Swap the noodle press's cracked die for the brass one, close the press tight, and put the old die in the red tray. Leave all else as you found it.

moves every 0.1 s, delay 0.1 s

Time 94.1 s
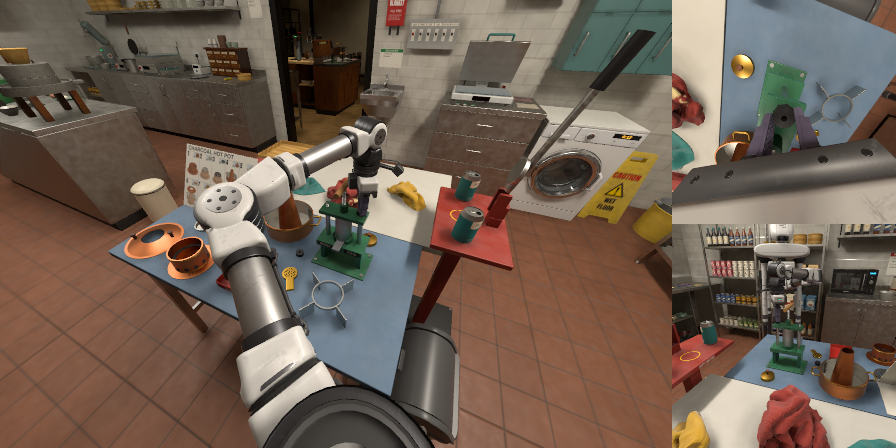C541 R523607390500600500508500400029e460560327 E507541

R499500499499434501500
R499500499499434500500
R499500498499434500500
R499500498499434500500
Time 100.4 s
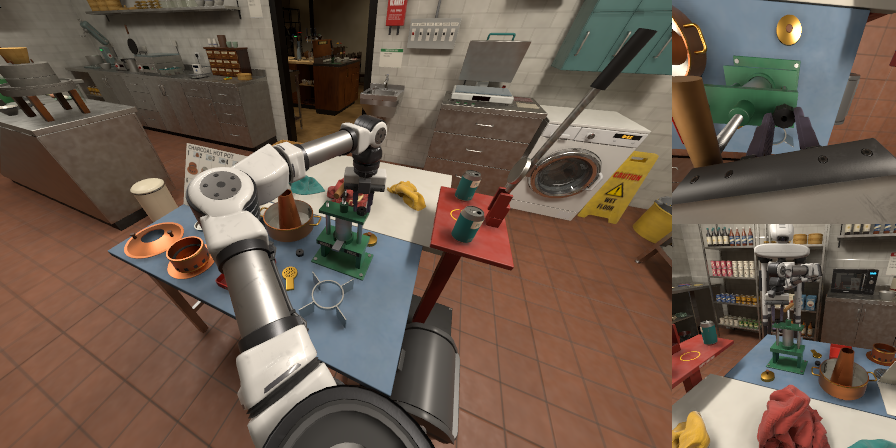C541 R523606390500600500599500486029e461552325 E507541

R500500498499435499500e499499499
R500500498500435499500
R500500498500435499500e498503500
R500500499500434499500e498502500
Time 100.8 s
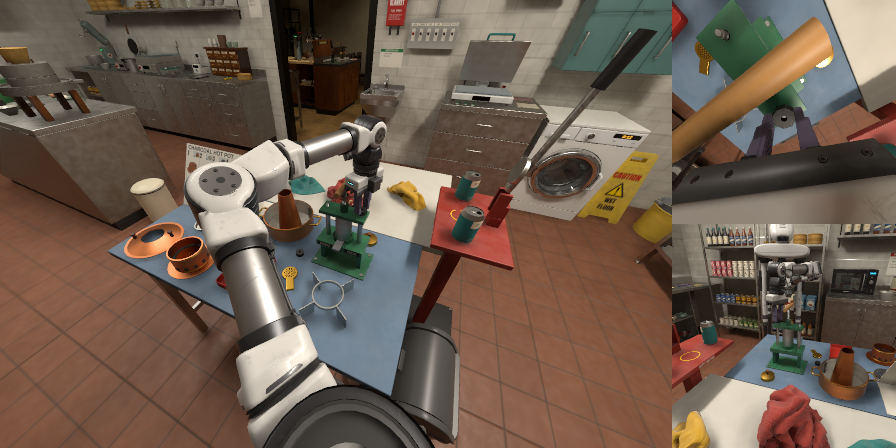C541 R523607390500600500565500576029e461550324 E507541

R500500499500434499500
R500500499500434499500
R500500499500439500510
R500500499500460500508
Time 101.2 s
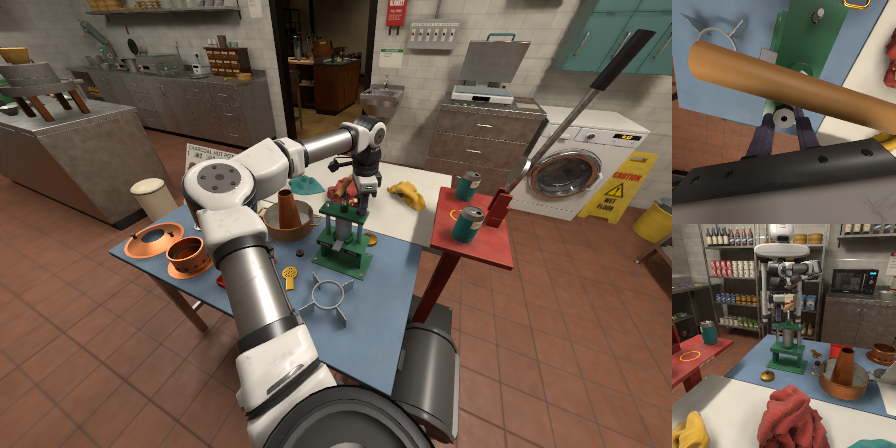C541 R523607390500600500480500598029e461548323 E507541

R500500500500483500500
hold
hold
hold
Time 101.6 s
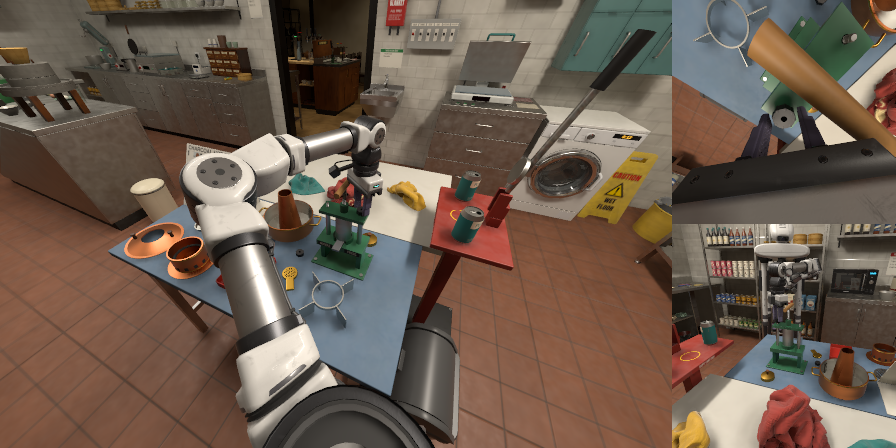C541 R523607390500600500456500590037e462546323 E507541

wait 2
R501500500500525500500
R501500500500550500500
R500500500500564500500
R499500500500565500500
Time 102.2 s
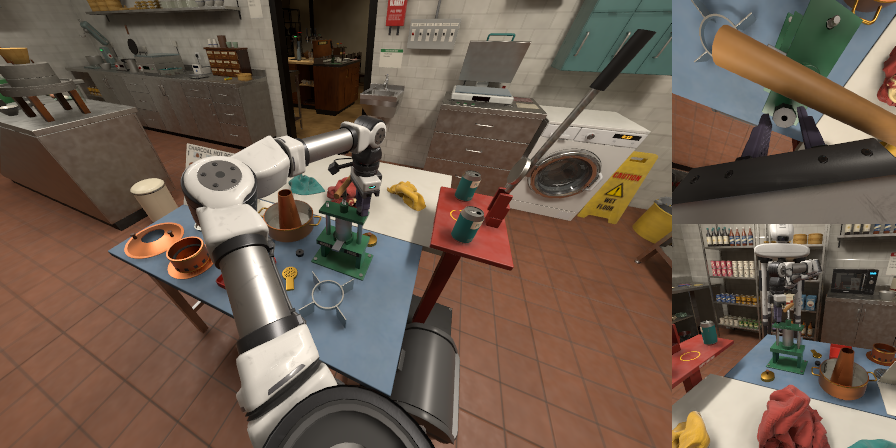C541 R523607390500600500487500599037e461548323 E507541

R500500500500565500500
R500501499500565501500e497516504
R500501500501565500500
R500500500500565500500
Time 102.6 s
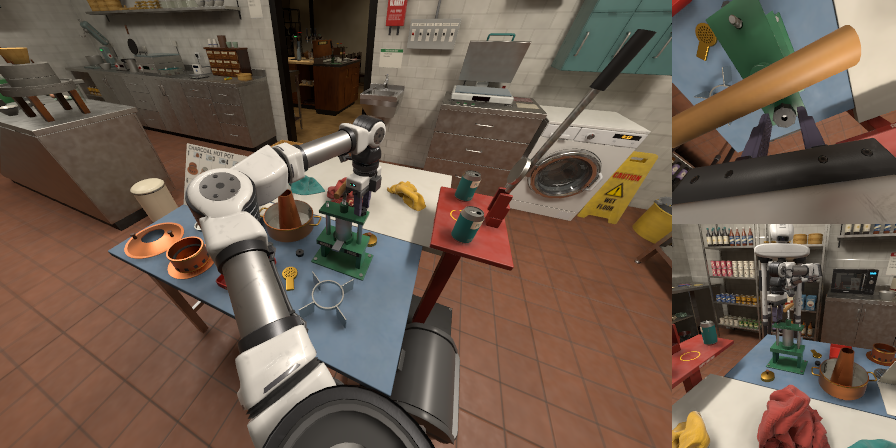C541 R523607390500600499569500572037e460553325 E507541

R500500500500564500500
R501500500500565501500
R500500500501565500500
R500500500500565500500
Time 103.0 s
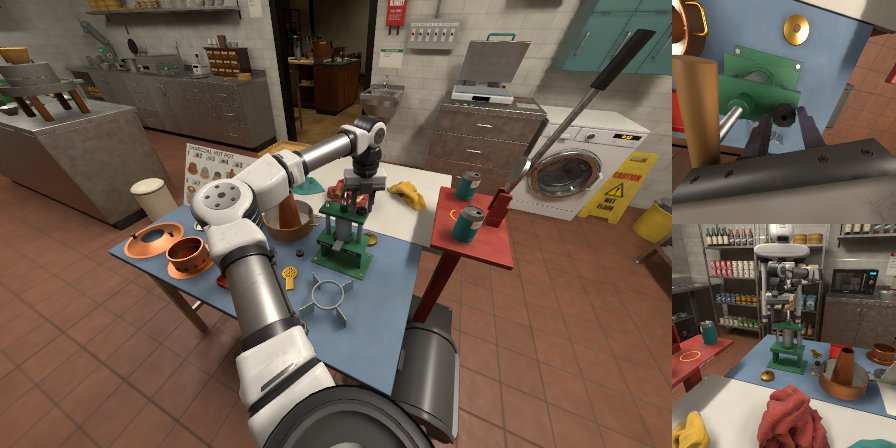C541 R523607390500600499600500502037e460558326 E507541

R499501500500564500500
R500500500500565500500
R500500500500565500500
R500500500500565500500
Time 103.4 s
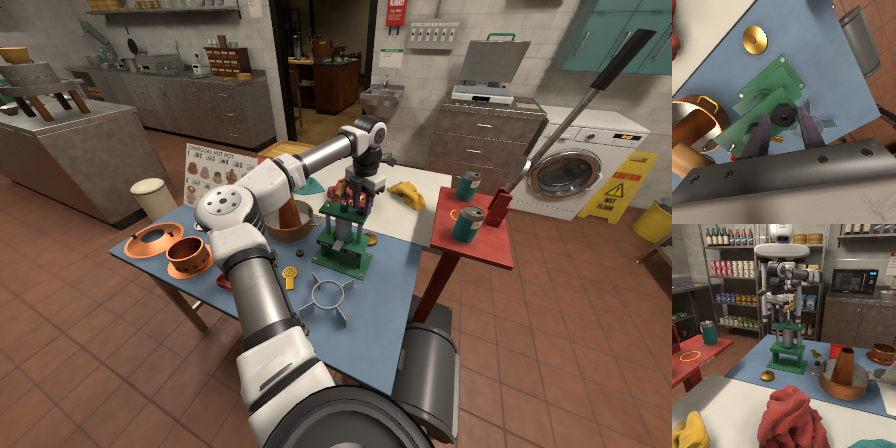C541 R523607390500600500555500417037e459561327 E507541

R500500500501565500500
R500501500500565500500
R500501500500565501500
R500500500500564501500
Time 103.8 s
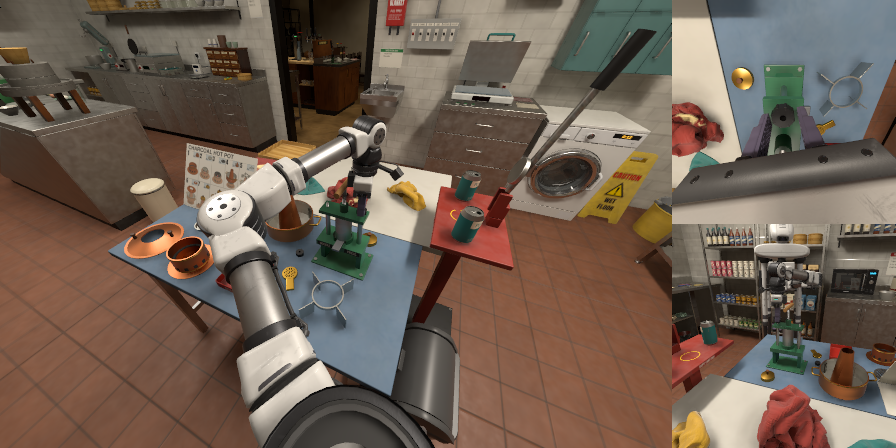C541 R523607390500600500469500405037e459564328 E507541

R500499500501564500500e499497499
R500500500500561500481e499494498
R500500500500540500500
R500500500500517500500
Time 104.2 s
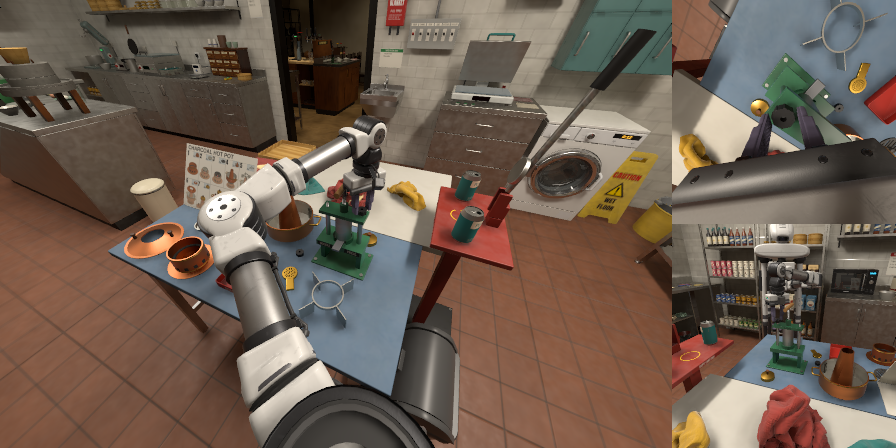C541 R523607390500600500407500463037e459564327 E507541

hold
hold
hold
R499500500500496500500
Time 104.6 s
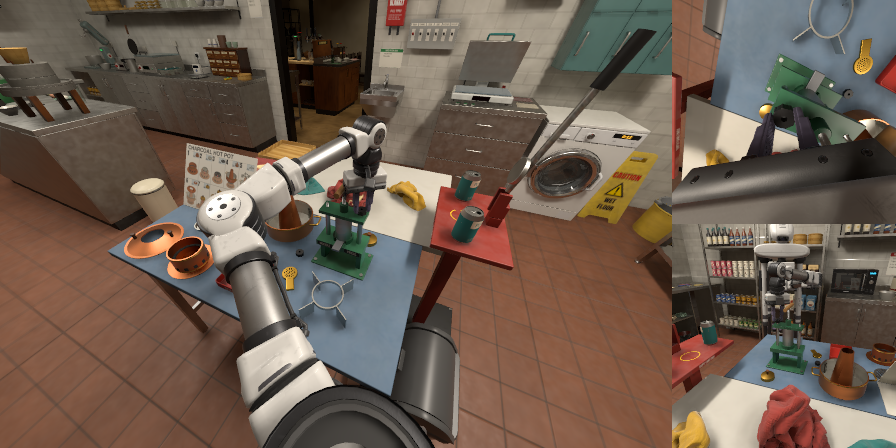C541 R523607390500600501403500477028e459564327 E507541

R499500500500475500500
R499500500500451500500
R499500500500437500500
R499500500500435500500
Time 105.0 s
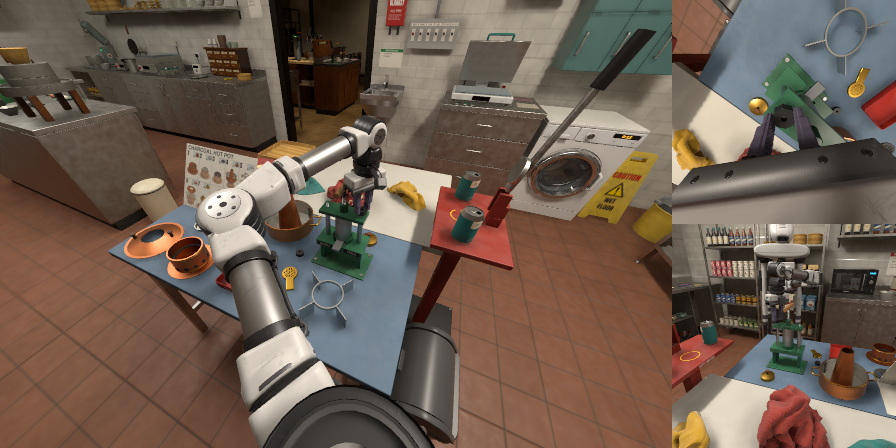C541 R523607390500600501421500439028e459563327 E507541

R499500500500435500500
R499500499500434500500
R499500499500434500500
R499500499499434500500
